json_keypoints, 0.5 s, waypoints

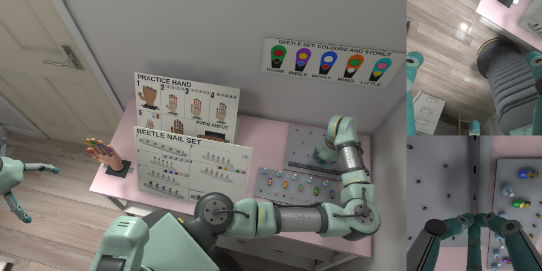R -28 -693 82, 0 0 -100, -5 100 0, 0, tips 0 -8 146, 6 4 146, -5 3 146. L 441 99 398, 0 0 -100, 0 -100 0, 142, tips 0 82 147, 71 -41 147, -71 -41 147. Base. Camera -131 -108 1149, 41 -28 -87, -68 -73 -8
{"right": {"points": [-28.3, -693.3, 202.3, -27.9, -703.3, 82.3, -29.0, -683.3, 82.3], "thumb": [0.0, -8.0, 146.5], "index": [6.5, 4.4, 146.5], "middle": [-5.0, 2.9, 145.9]}, "left": {"points": [441.0, 98.3, 517.6, 440.9, 17.5, 397.5, 440.8, 179.6, 397.8], "thumb": [0.0, 82.0, 146.6], "index": [71.1, -41.1, 146.5], "middle": [-71.1, -41.0, 146.5]}, "base": [0.0, 0.0, 0.000]}

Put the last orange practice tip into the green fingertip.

{"right": {"points": [78.3, -636.5, 290.0, 79.7, -648.3, 170.1, 78.6, -627.8, 169.8], "thumb": [0.0, -2.0, 143.5], "index": [0.5, -0.6, 142.5], "middle": [0.2, -0.1, 142.8]}, "left": {"points": [441.3, 98.4, 517.7, 441.1, 17.5, 397.5, 441.0, 179.6, 397.8]}, "base": [-0.1, 0.0, 0.000]}
